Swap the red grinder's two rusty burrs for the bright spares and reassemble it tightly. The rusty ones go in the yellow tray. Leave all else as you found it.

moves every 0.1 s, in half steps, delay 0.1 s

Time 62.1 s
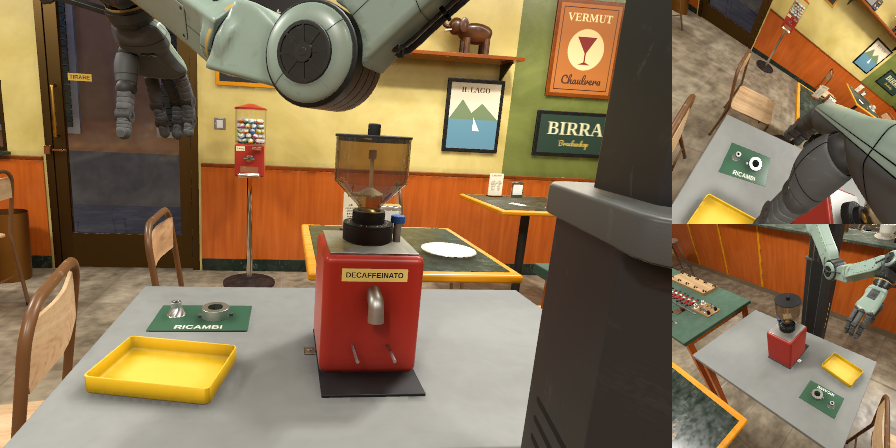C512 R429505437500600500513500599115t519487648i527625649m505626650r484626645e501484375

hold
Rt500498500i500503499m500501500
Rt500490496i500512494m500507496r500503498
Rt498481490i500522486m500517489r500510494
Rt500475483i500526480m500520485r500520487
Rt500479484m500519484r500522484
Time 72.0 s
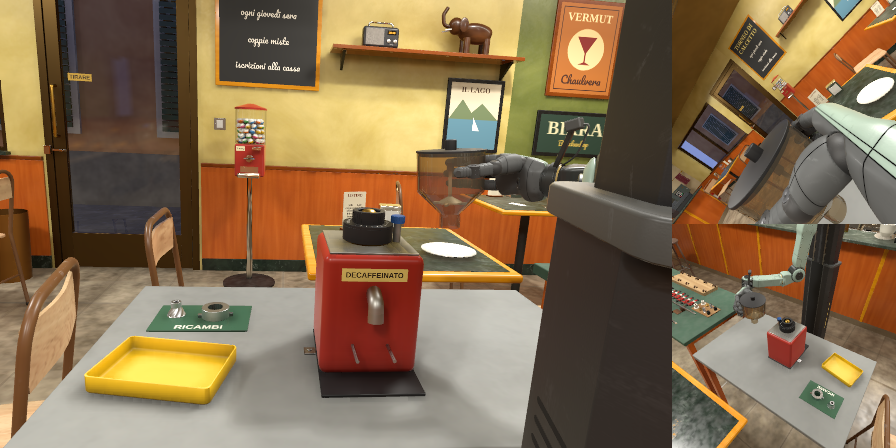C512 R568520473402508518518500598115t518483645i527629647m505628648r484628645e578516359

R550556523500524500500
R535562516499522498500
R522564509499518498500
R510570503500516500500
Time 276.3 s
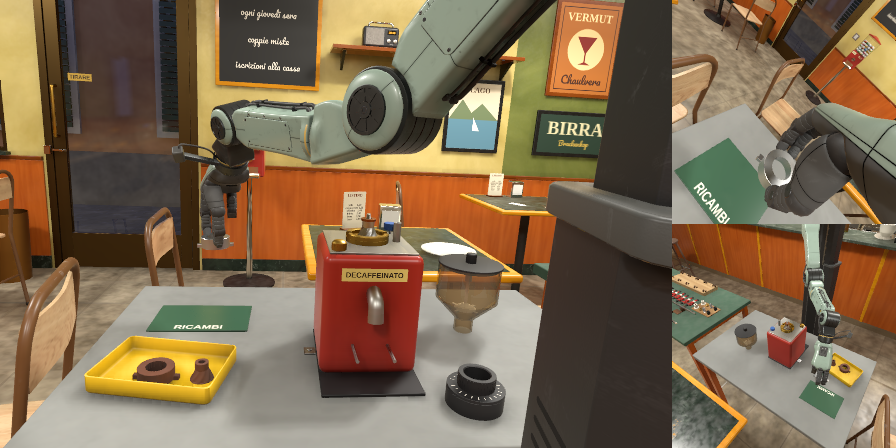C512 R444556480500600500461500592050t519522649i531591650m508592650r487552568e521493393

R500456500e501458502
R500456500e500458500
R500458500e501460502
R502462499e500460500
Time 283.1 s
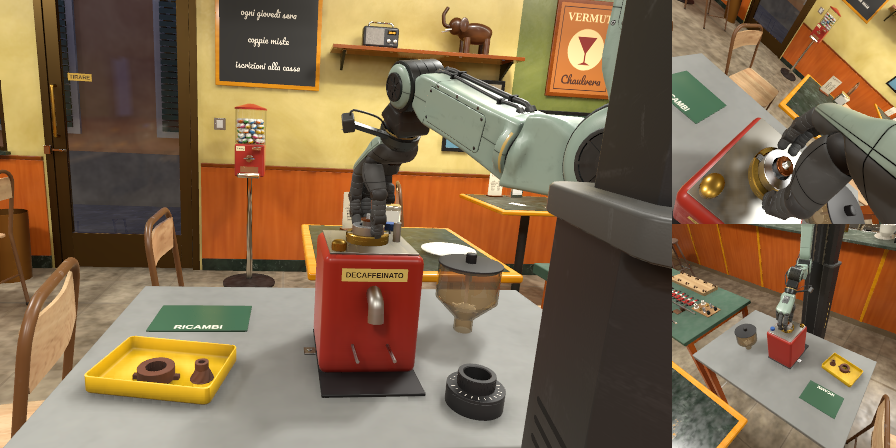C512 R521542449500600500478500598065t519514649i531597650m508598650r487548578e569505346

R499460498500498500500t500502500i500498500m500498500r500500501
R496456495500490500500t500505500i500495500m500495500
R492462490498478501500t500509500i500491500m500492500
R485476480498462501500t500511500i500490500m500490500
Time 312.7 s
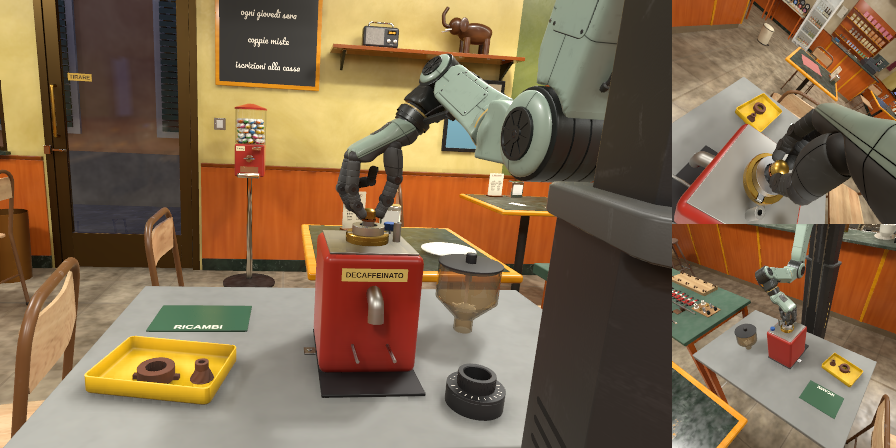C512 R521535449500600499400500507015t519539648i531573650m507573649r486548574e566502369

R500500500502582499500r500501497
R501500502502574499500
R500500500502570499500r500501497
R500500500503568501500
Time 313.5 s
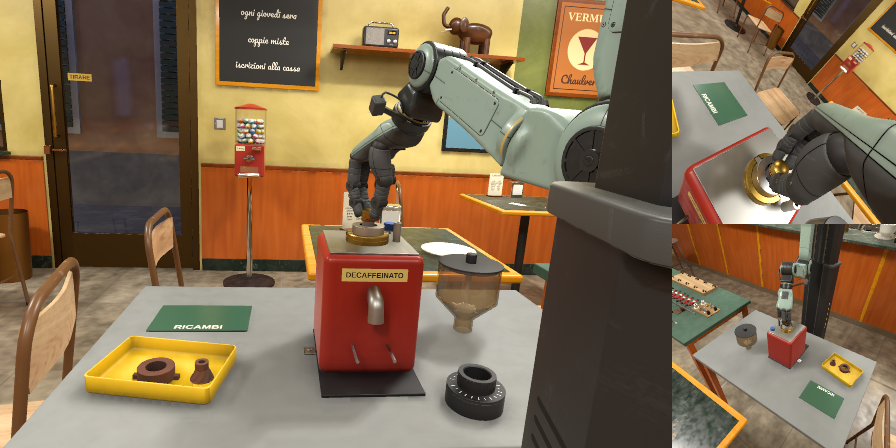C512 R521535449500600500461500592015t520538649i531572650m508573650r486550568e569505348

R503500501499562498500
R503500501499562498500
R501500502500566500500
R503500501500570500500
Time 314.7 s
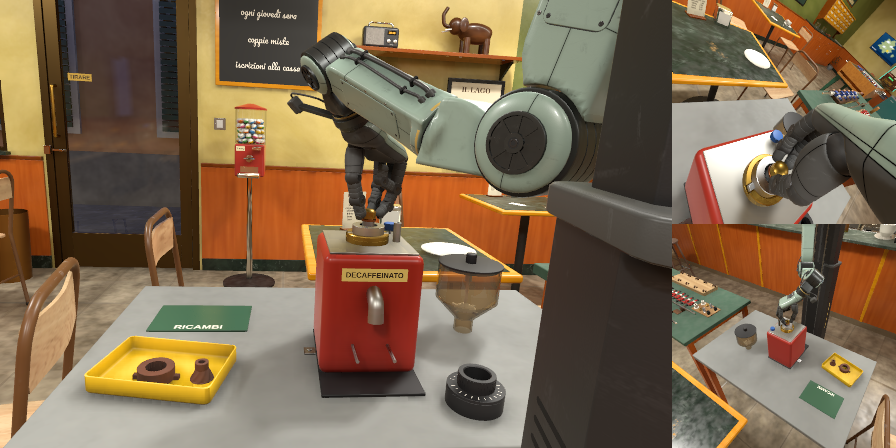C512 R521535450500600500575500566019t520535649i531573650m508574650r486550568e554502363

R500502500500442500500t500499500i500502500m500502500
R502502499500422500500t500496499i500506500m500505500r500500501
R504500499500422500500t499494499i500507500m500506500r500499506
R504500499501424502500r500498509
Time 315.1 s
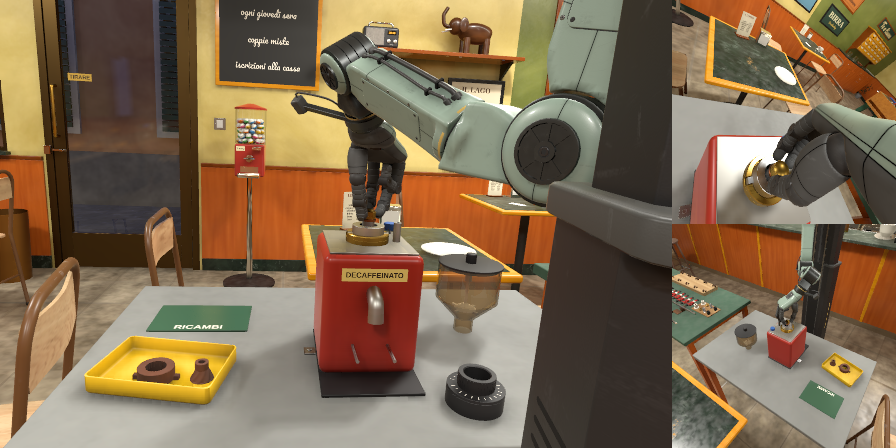C512 R521536450501600500541500591025t520533649i531577650m508577650r486550568e563504354

R500500500501428502500t499499500i500502500r500498508
R498500501501434502500r500499506
R499500498500438500500
R501500497500438500500r500500502
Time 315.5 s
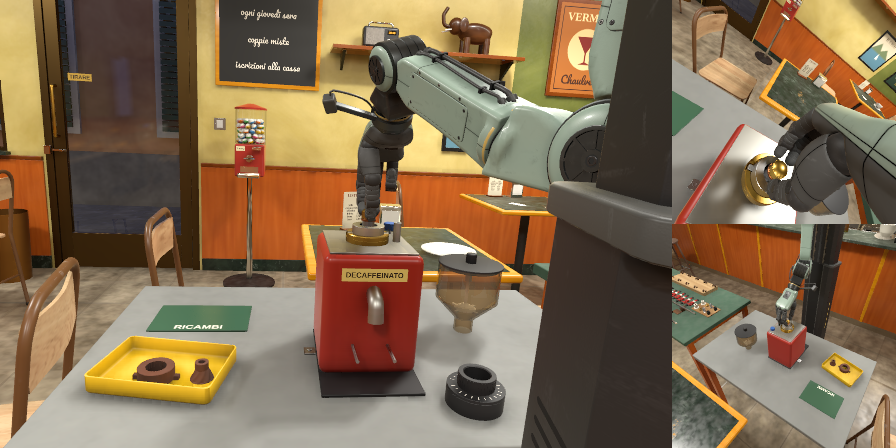C512 R521535450500600499489501599031t519531648i531581650m508580650r486548578e568505348

R502500499501438502500r500500501
R501500502501438502500
R500500500501436502500r500500501
R500500500500436500500
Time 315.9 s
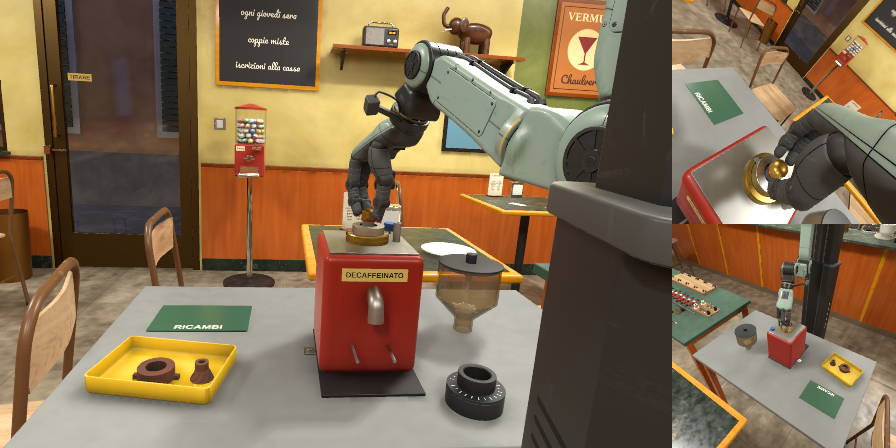C512 R521535449500600500445500583030t519531648i531581650m508580650r486548579e568505350

R501500502500436500500
R500500500498432501500
R500500500498426501500
R501500502500420500500i500498499
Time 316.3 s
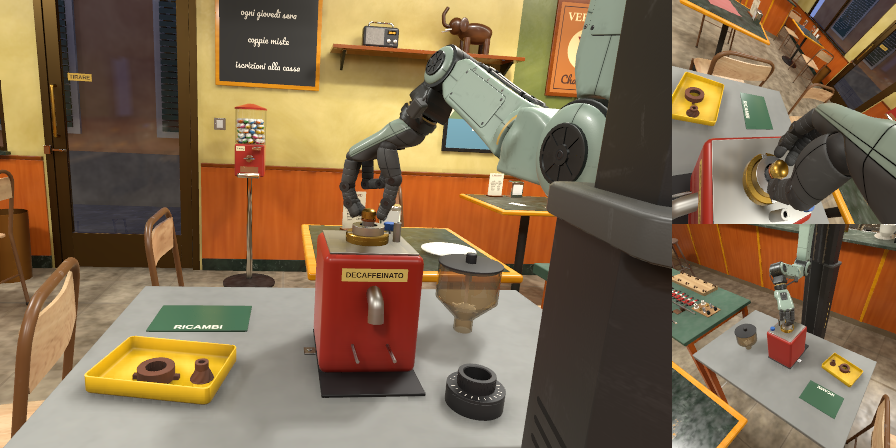C512 R521535449500600500411500545030t519531648i531581650m508580650r486548580e567504362

R501500502499414498500t500504500i500494499m500496500
R500500500497408499500t500507500i500491500m500493500
R500500500498430501500t500510500i500490500m500490500
R500500500498470501500t500502500i500501500m501500500
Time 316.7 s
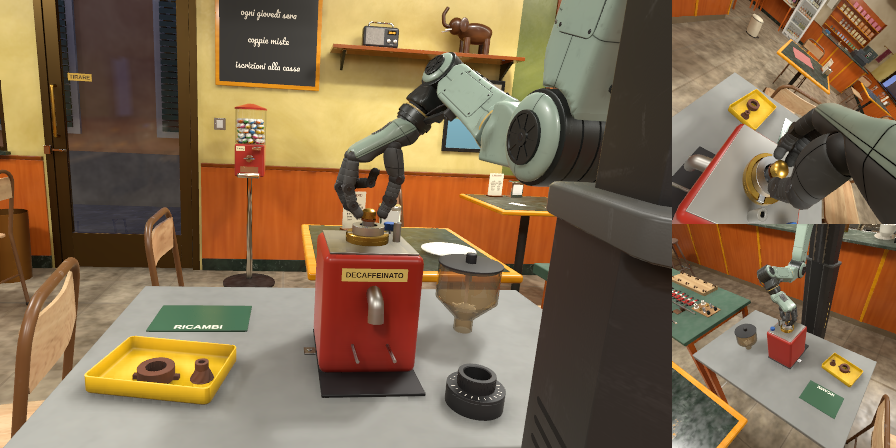C512 R521535450500600501402500482020t519535649i531574650m508576650r486548580e564499379

R502500499497494499500t500504499i499500499m500500499r500500499
Rt501509497i499497498m500498498r500500496
Rt501507498i499497499
R498500501500526500500r500500496
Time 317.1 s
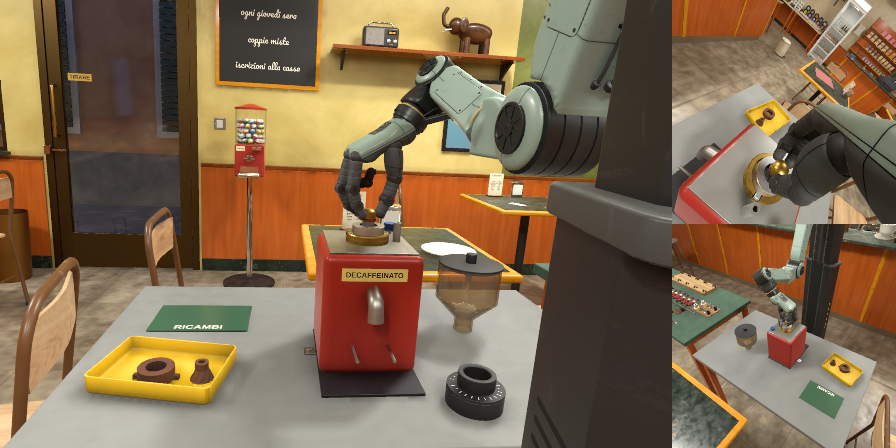C512 R521536450500600500403500476017t519538648i531574649m508575649r486548577e564499380

R497500499500564500500i499497499r500500497
R499500498500586500500t500507498i499496499r500500497
R499498498502588499500t500509498r500501497
R499500498502582499500t501510497i499495499m500496499r500501497
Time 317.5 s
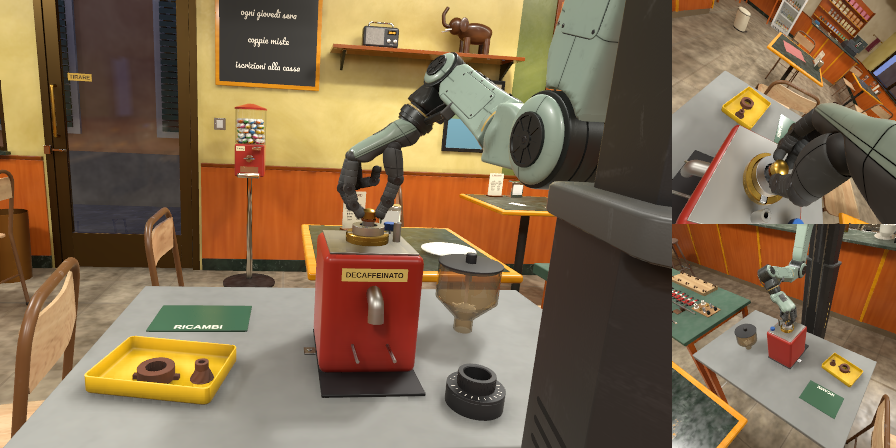C512 R521536450500600499403500524017t519538648i530574649m508574649r486548573e566503364

R500500500502576499500m500495498r500501497
R500498500502570499500t502512497i499494498m500494498r500501497
R500500500502566499500i499493498r500501497
R500500500502564499500r500501498
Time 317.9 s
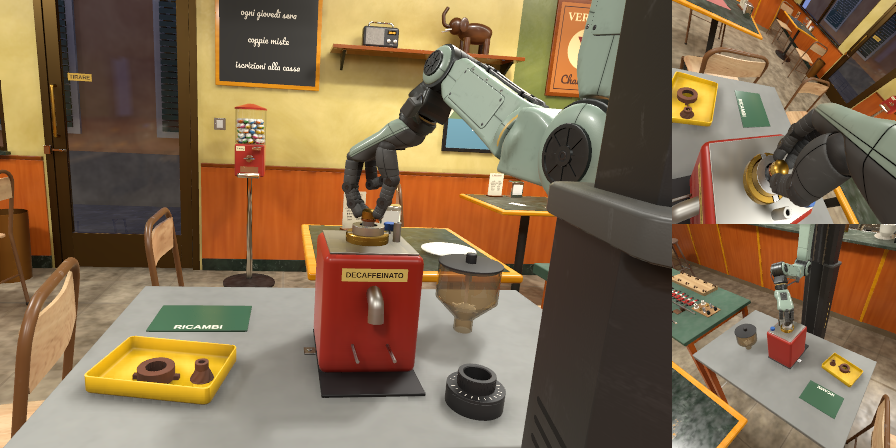C512 R521536449500600500431501572016t519538648i530574649m508574649r486550570e568505352

R500498500500564500500r500502498
R501500502500562500500
R501500502502562499500
R500498500502562499500
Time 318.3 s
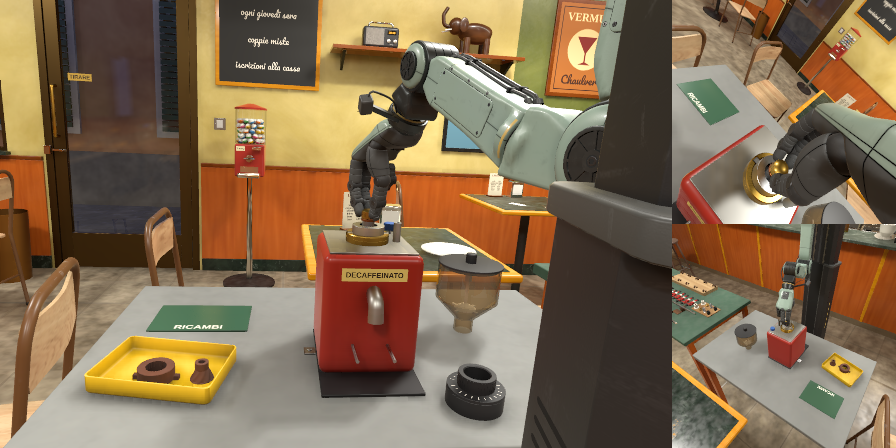C512 R521536449500600500472500596016t520538648i530573650m508573649r486552567e569505348

R500500500500562500500
R501500502500566500500
R501500502500570500500
R501500502500572500500
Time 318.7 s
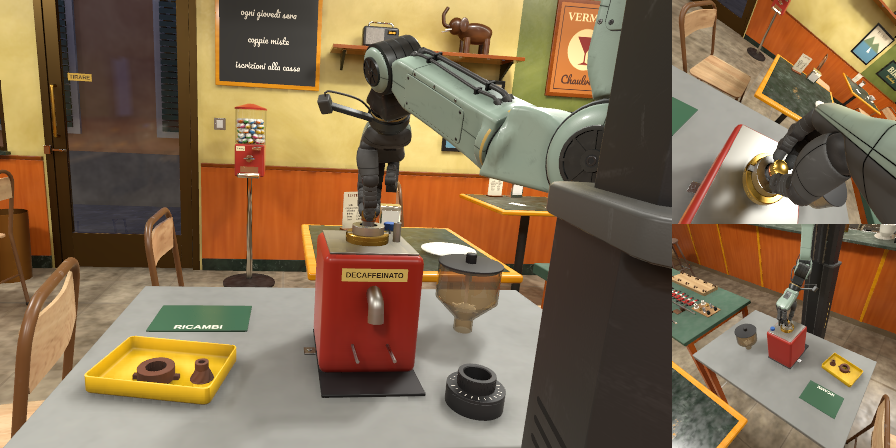C512 R521536449500600500521500598016t520538648i530573650m508573649r486552567e565505352

R501500502499576498500
R501500502497582499500i500495498
R503498501498564501500t500506498i500497499m500498499
R503500501499528498500t501500500i500501500m500501500
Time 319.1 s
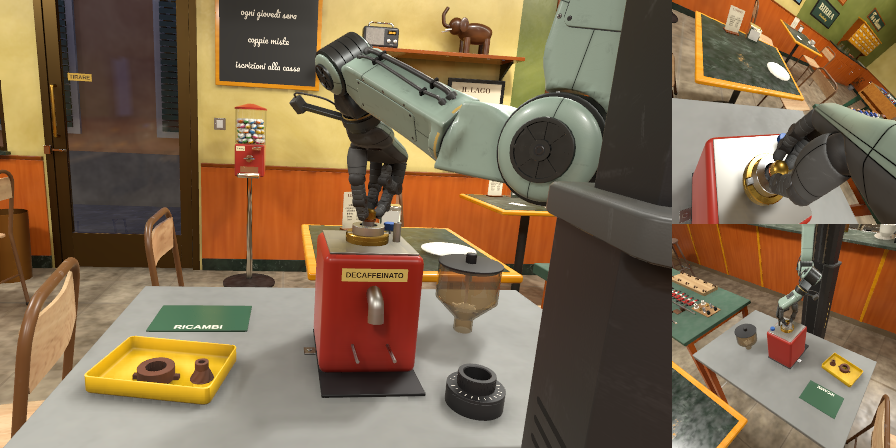C512 R521536449500600501567500575016t520538648i531573649m508573649r486552567e557503360

Rt501500500
Rt501500500m500501500
R502500499498476501500i500502500m500501500
R501502502498440501500t500499500i500502500m500502500
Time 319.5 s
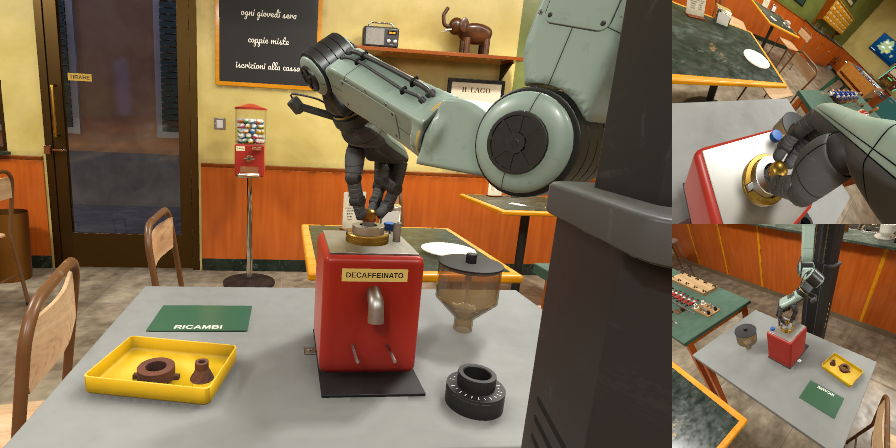C512 R521535449500600501574499567020t520535649i531574650m508574649r486552567e556503362

R500502500498422501500t500496500i500505500m500505500r500499501
R503500497500422500500t500495499i500505500m500505500r500498506
R504500499501426502500t500496500r500497508
R500500500501428502500t500499500r500497508
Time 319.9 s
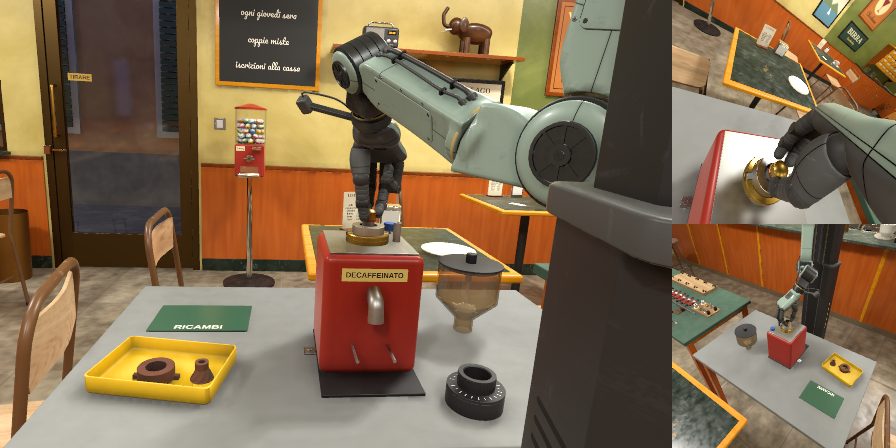C512 R521536449501600499528500596028t520532648i531579649m509579649r486550571e565505352

R498500501501432502500m500501500r500499506
R500500500501436502500r500500504
R502500499501438502500r500500503
R502500499501438502500
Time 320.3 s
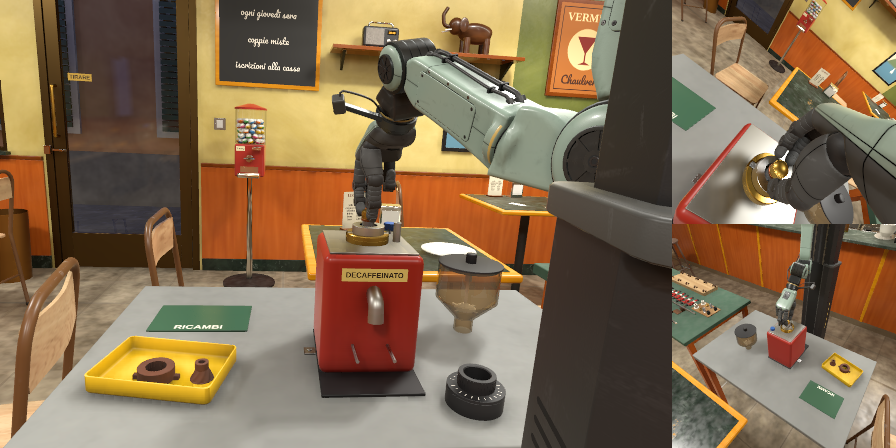C512 R521536450500600499477501597030t520531649i531580649m509580649r486548578e569505348

R500500500501438502500
R500500500500438500500
R500500500500436500500
R501500502500434500500
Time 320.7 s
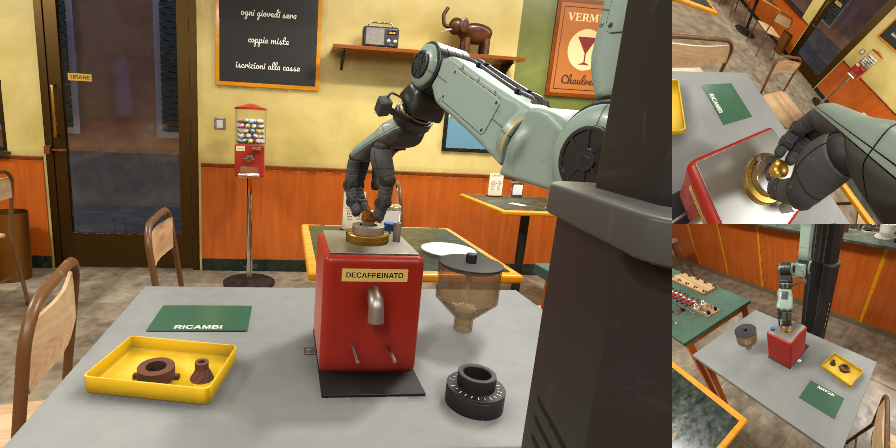C512 R521535449501600500435500576030t520531649i531580649m509580649r486548579e568505352

R501500502500432500500
R500500500498426501500
R500500500498420501500i500501500
R501500502498414501500t500504500i500497500m500497500
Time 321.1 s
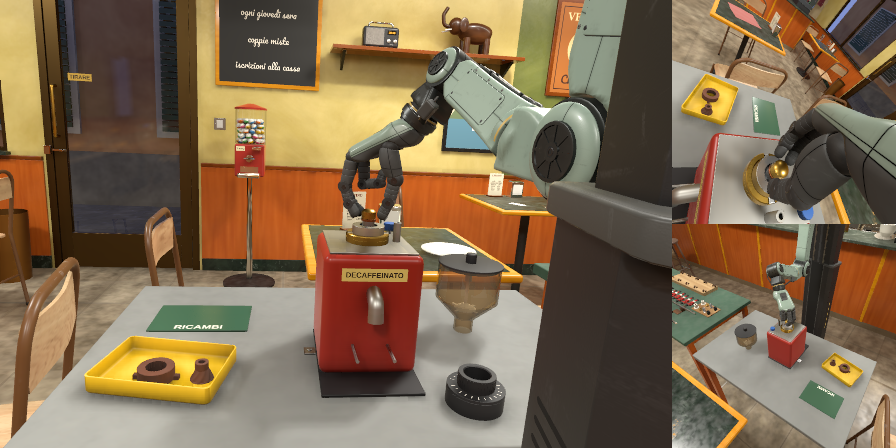C512 R521536449500600501405500531030t520531649i531580649m509580649r486548579e566503366

R500500500497410499500t500508500i500494500m500493500
R500500500497432499500t500510500i500490500m500490500
R500500500498468501500t500505500i500495500m500497500
Rt500502499i500502500m499502500r500500499
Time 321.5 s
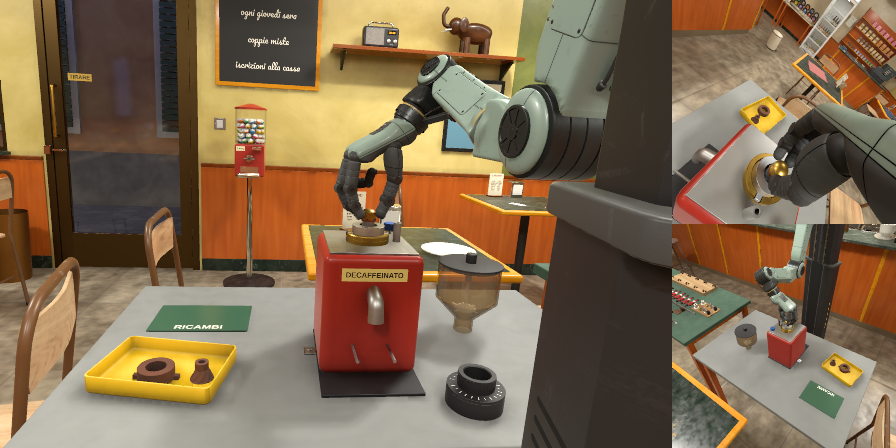C512 R521536450500600500403500476018t520537649i531574650m509574650r486548579e564499380

R501500497499500498500t500508497i499501499m499500498r500500497
R500500500499522498500t501512496i499498499m499497498r500500496
R498500501500554500500m500496498
R499500498500572500500t501512497i499495499m500495499r500500497
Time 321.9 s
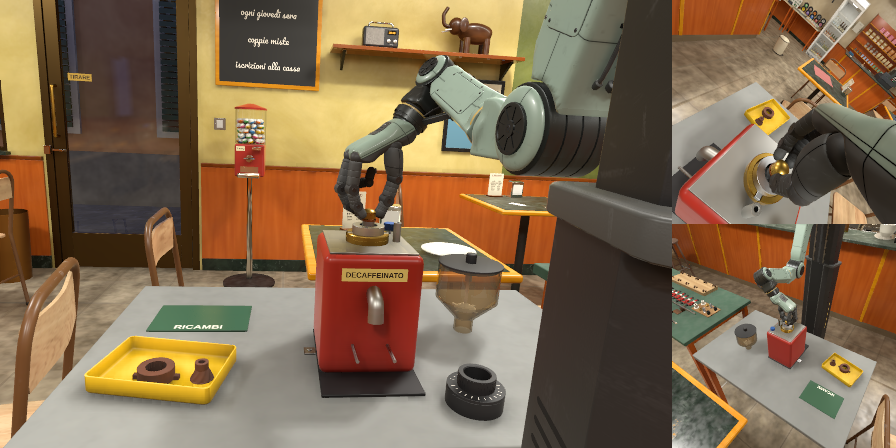C512 R521536450500600500401500487017t520539648i530575649m508575649r486548576e565500375

R499498498502578499500m500495499r500500497
R497500499502580499500r500500497
R498500501500580500500i500494498m500494498r500501497
R498500501500576500500t503512497i500495499r500501497
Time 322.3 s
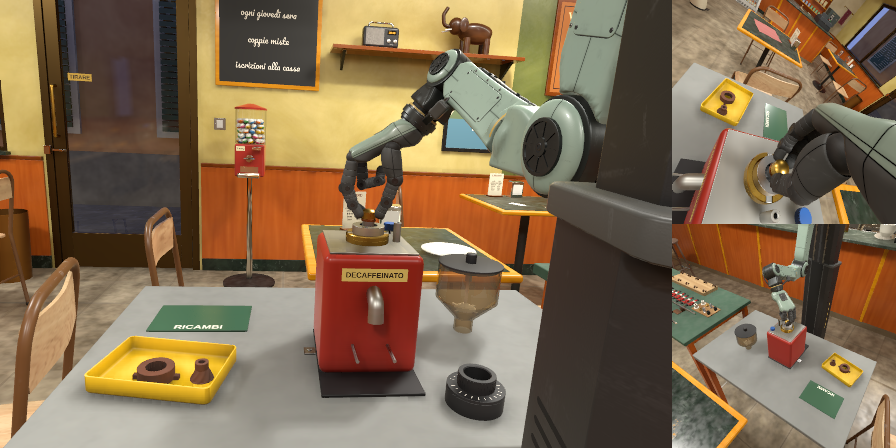C512 R521536449500600499410501544016t518539648i530574649m508575649r486548573e567504359

R499500503503572501500r500501497
R501498502504560501500t506511497i499497499m500495498r500501497
R500498500502532499500t506513497i498496499
R498500501t507511497m500496499r500501498
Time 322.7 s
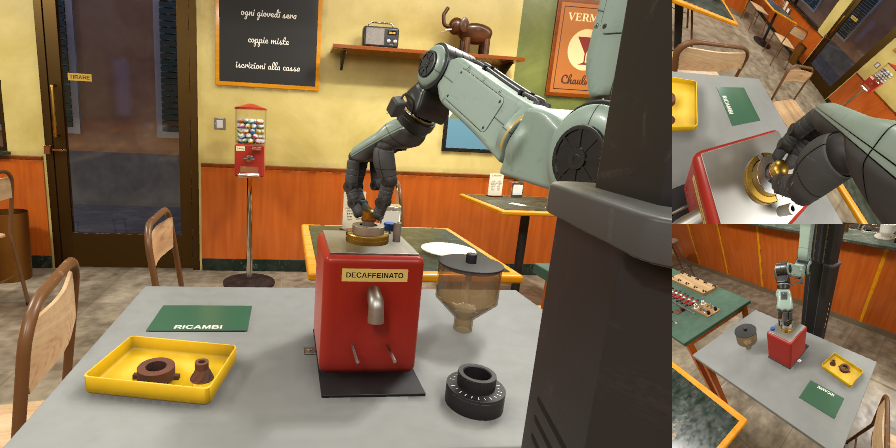C512 R521536449500600500440500580015t516539648i531574649m508574649r486550569e568505350

Rt507512496m500495498r500502499
Ri499495498r500502499
Rt507517494i499493497m499493497r500501500
R498500501500502500500t508526491i498488496m499490496
R498498501500510500500m499489496
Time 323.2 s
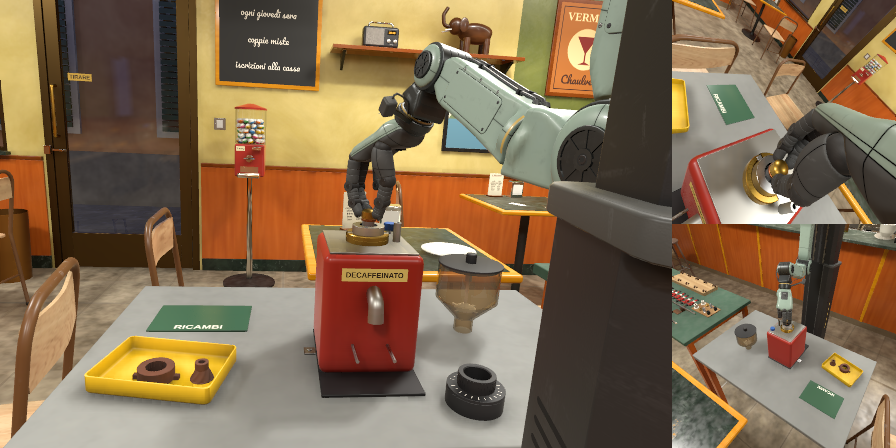C512 R521536449500600500441500581015t517539648i531573649m508573649r486552567e568505350

R498498501500528500500t509526491
R498498501500546500500i498488496
R498498501500556500500m500491496
R498500501500558500500
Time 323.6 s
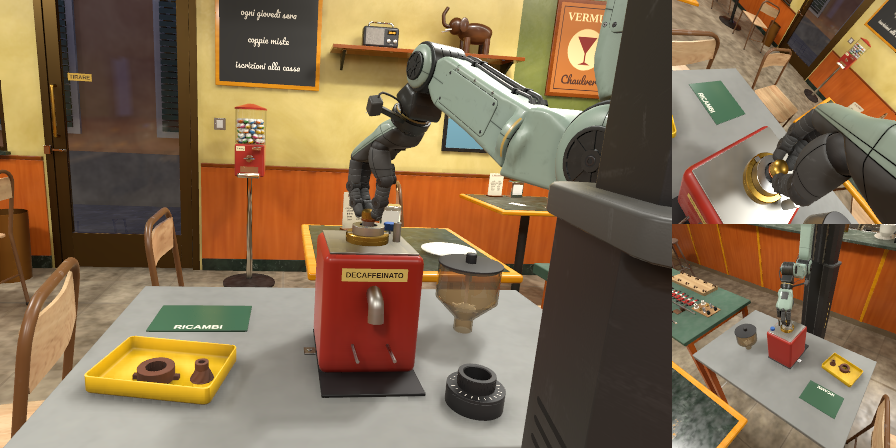C512 R521536449500600500463500593014t517540648i531573649m507572649r486552568e569505348

R498500501502556499500
R498500501502556499500
R499498503500556500500
R499498503499556498500
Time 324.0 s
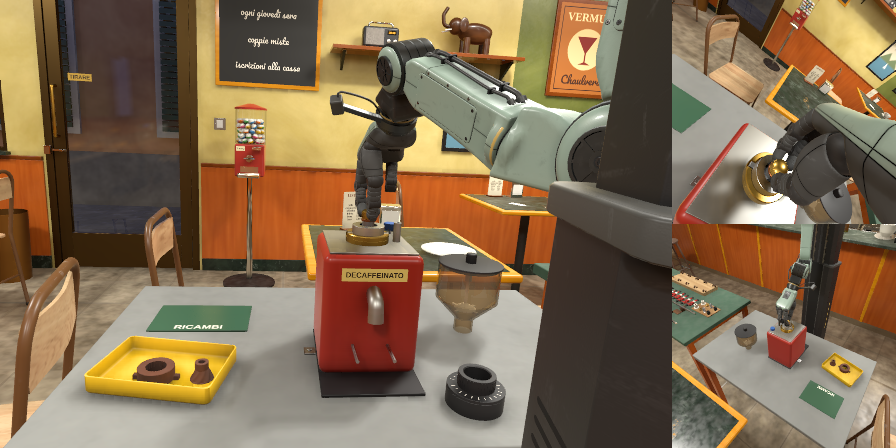C512 R521536449500600500504500600014t518540648i531573649m507571649r486552568e567505349

R499500503499558498500
R499500503500558500500
R499498503500556500500t510526490i497487495
R499498504499556498500
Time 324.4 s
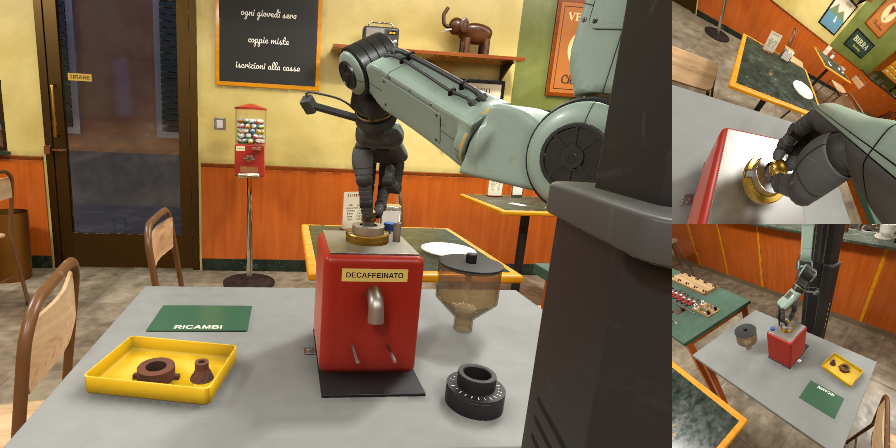C512 R521536449500600500540500592013t517540648i531573649m507571649r486552568e563504354

R501498504499558498500
R501498504500550500500
R503498503500530500500t513526490
R503498501
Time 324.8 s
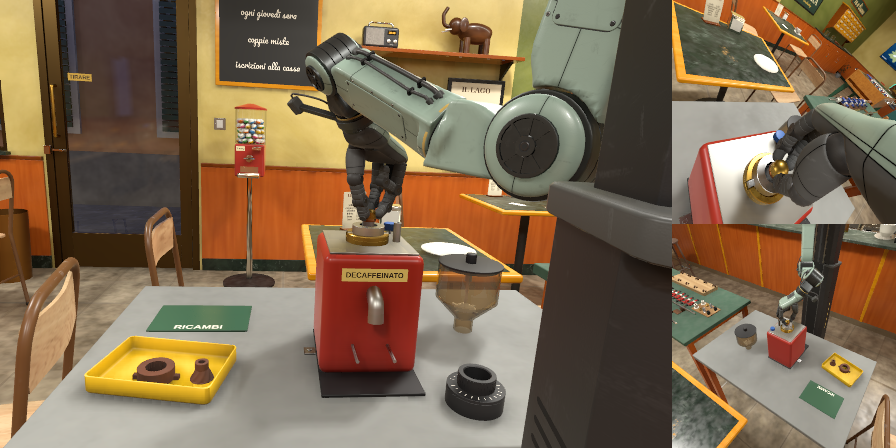C512 R521536449500600501572500569013t515540648i531572649m508572649r486552568e556503362

hold
Rt516526491
Rt511517495i498492497m500494497
R503498503498500501500t502504499i499498499m500499499
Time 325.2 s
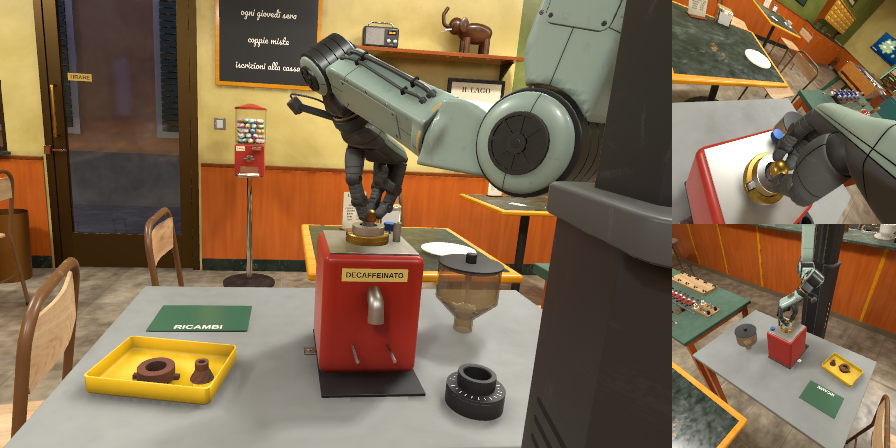C512 R521536449500600501575500566013t515540648i531572649m508572649r486552568e555502363

R503498503498498501500t499500500i500501500m500501500
R503498501500498500500t500500499
R503498501500498500500t501500499i500501500m500501500
R502500499500496500500i500501500m500501500
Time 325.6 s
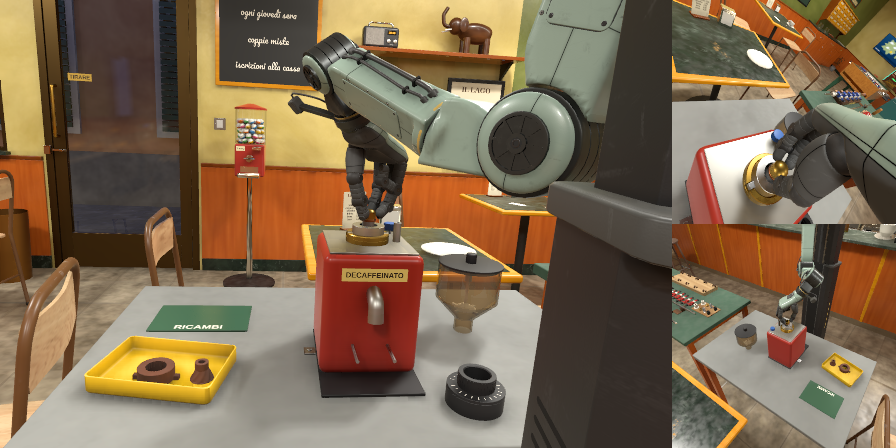C512 R521536449500600500574500568017t514537648i531574649m508573649r486552568e555502363

R500494500500496500500t501498500i500504500m500504500
R500478500500496500500t503495501i500506501m500506501r500498504
R504462501500488500500t504496501i500504501m500504501r500498505
R517456501500464500500t503494501i500506501m500506501r500499506
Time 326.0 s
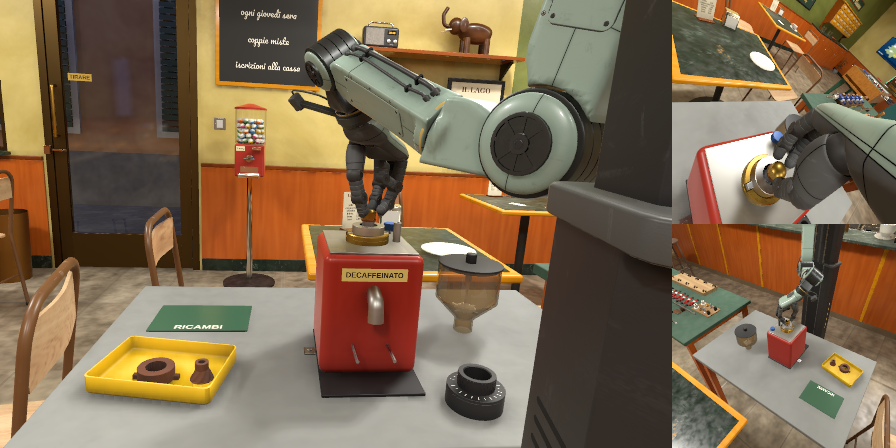C512 R521533449500600500572500570023t515535648i531577649m508577649r486551568e555502362

R532462500499446498500t502493500i499508500m500508500r500499507
R542482499500446500500t501490500i499511500m500511500r500499506
R548502499500450500500t501489500i499512500m500511500r500499505
R557516500500448500500t501490500i500509500m500509500
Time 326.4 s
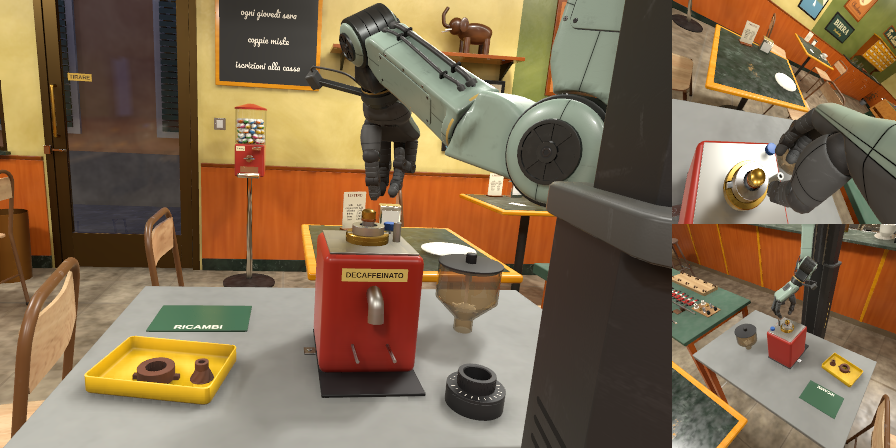C512 R528526450500600500541500591044t519525648i531588650m508588650r486549578e565504354

R561520500500444500500
R558520497503446501500
R554520492503450501500
R551520487502452499500
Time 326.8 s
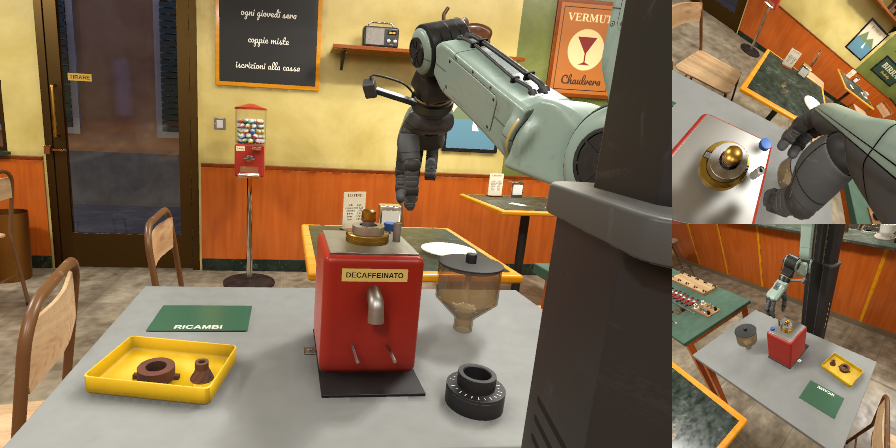C512 R541530449500600500500500600059t519517648i531595650m508595650r486549579e571505342

R549520483502454499500
R546522480500452500500
R544524475499450498500
R542524469499450498500
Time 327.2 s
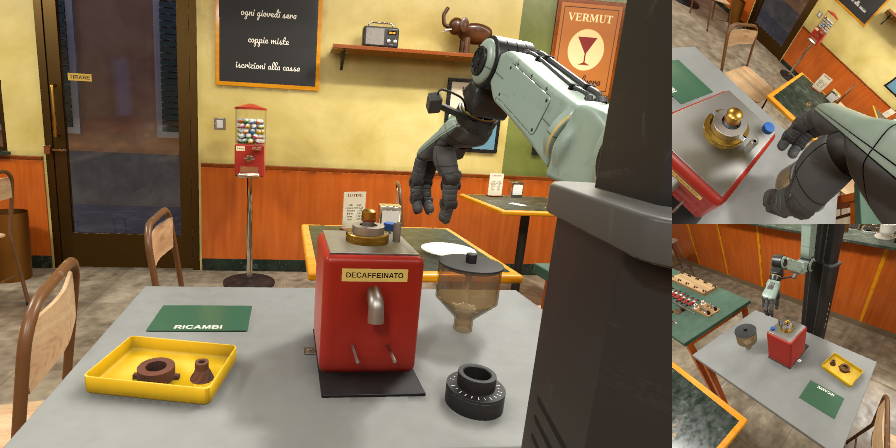C512 R552535445500600500464500593059t519517648i531595650m508595650r486549579e570505337

R538524462500448500500
R535524452500444500500
R530524445499442498500
R523524444497442499500
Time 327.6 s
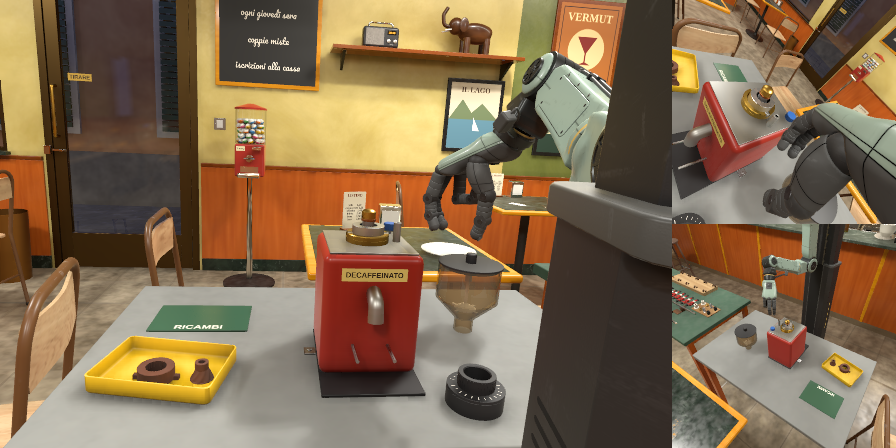C512 R559539437500600501434499575059t519517648i531595650m508595650r486549579e568505336

R516526440497442499500
R510526435497440499500
R508528436497440499500
R506534443497444499500
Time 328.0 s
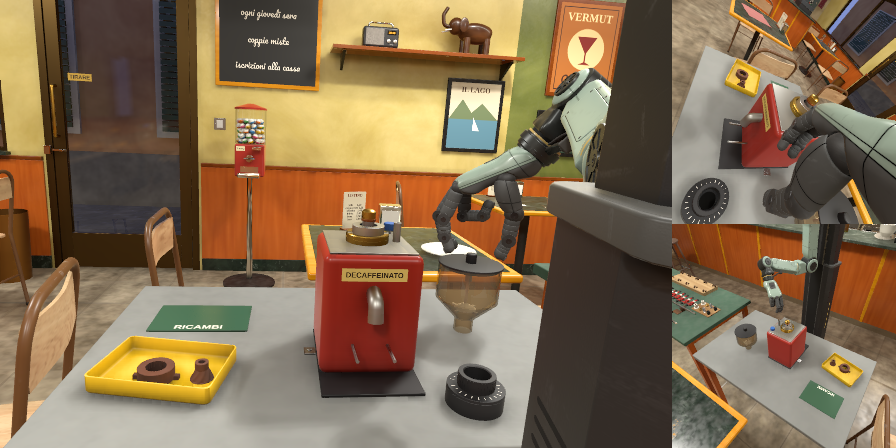C512 R563545424500600501408499539059t519517648i531595650m508595650r486549579e567505336

R505548452497446499500
R506562460497446499500
R504578473497448497500
R502590487497452499500
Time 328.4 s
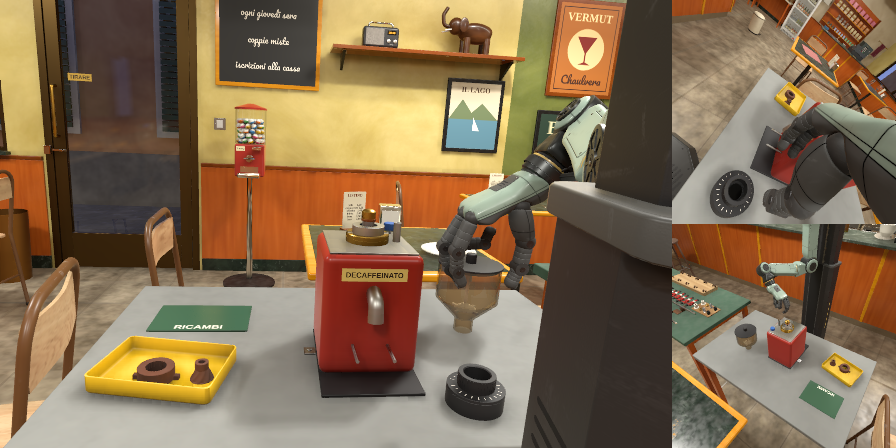C512 R564557412499600501400499494059t519517648i531595650m508595650r486549579e568505339

R500600494499456498500
R501604497499458498500
R499578498500468500500
R500534500500484500500
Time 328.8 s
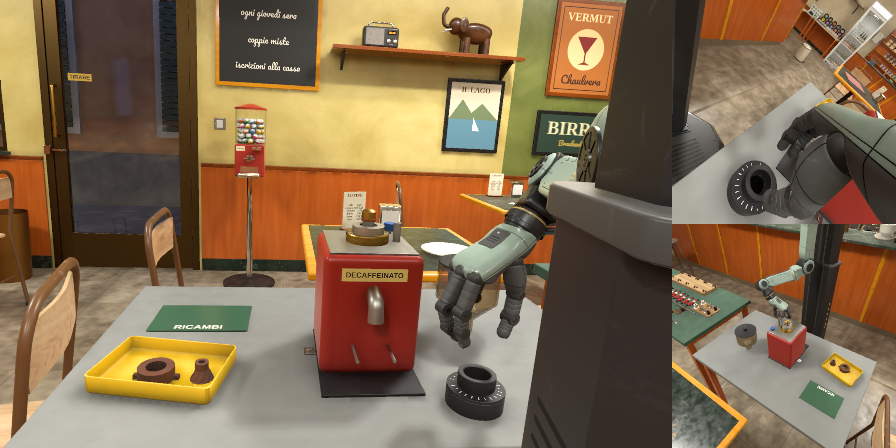C512 R564579411500600500408500461059t519517648i531595650m508595650r486549579e571505347

hold
hold
hold
R501520502
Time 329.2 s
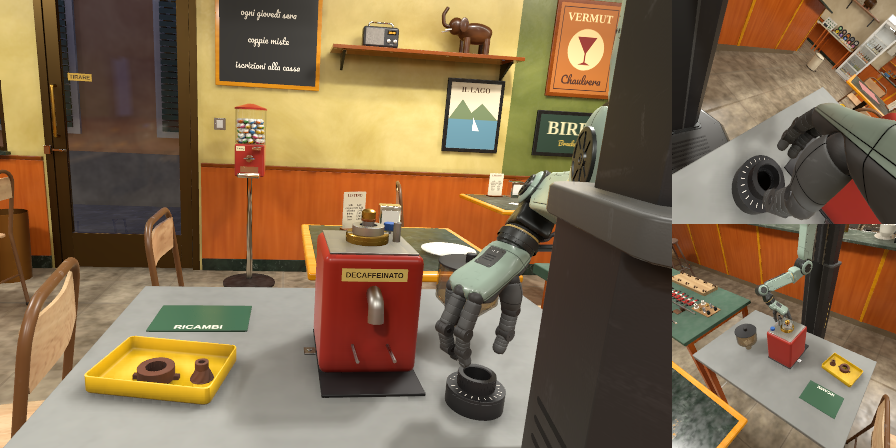C512 R564581411500600500409500458059t519517648i531595650m508595650r486549579e571505348

R501538502
R501540502
R501534502t500503500i500498500m500499500
R500528500t500506500i500495500m500495500
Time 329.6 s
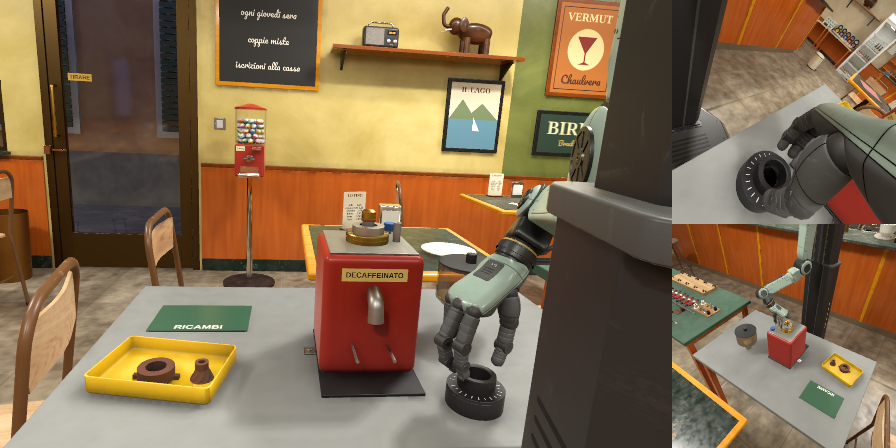C512 R564589411500600499409500458059t519517648i531595650m508595650r486549579e571505350

R499522498t500509500i500491500m500492500
R500512500502502499500t500511500i500490500m500489500
Rt501504500i500499500m500499500
Rt501513498i499496499m500496498r500500497
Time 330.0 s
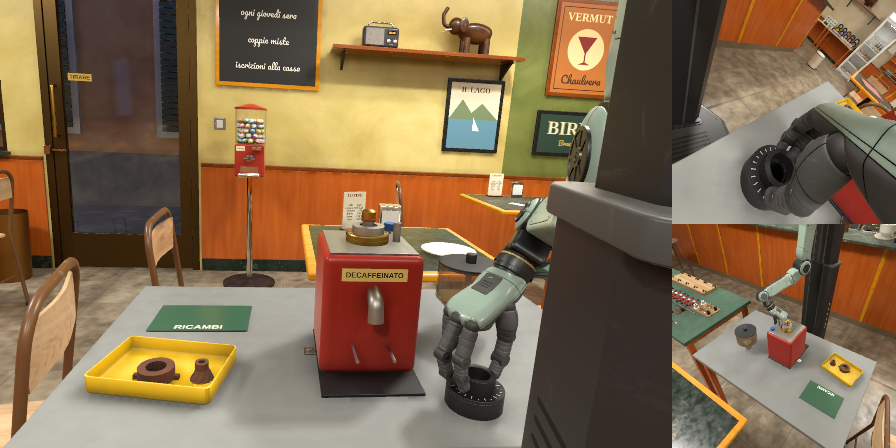C512 R564592411500600500409500458051t519520649i531591650m508591650r486549579e572505351

Rt502522496i499492498m500493497
Rt502523495i499490498m500490497r500500496
Rt503524495i499487498m500488497r500500497
R499500498r500500497
